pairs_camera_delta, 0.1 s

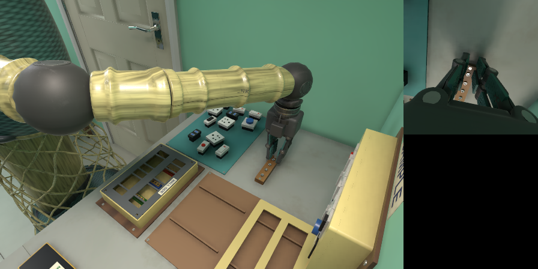R 222 53 720, 4 77 64, 80 36 -48, 17. Camera 1321, -4 -77 -64

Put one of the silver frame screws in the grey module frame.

position x=+0 y=+0 z=+1 grip=-17
